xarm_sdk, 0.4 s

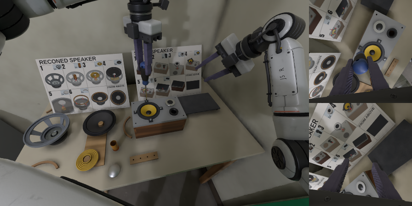R 652 -34 251, 37 51 -78, -27 -74 -62, 57. L 535 195 292, 1 0 -100, -45 -89 0, 33. Base. Head 18 46. Camera 146 25 537, 66 22 -72, 31 -95 0
right.set_servo_cartesian([651.5, -34.5, 251.1, -141.5, -7.5, -26.3])
right.set_gripper_position(375)
left.set_servo_cartesian([535.4, 194.6, 292.0, -179.7, -0.3, -26.9])
left.set_gripper_position(219)
base.move(0.0, 0.0, 0.0)
head.move(18.2, 45.9)

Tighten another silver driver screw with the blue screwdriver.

right.set_servo_cartesian([651.9, -34.3, 250.5, -141.5, -7.5, -26.3])
left.set_servo_cartesian([536.0, 195.8, 289.0, -179.7, -0.2, -73.9])
left.set_gripper_position(8)
base.move(0.0, -0.1, 0.0)
head.move(18.1, 45.9)
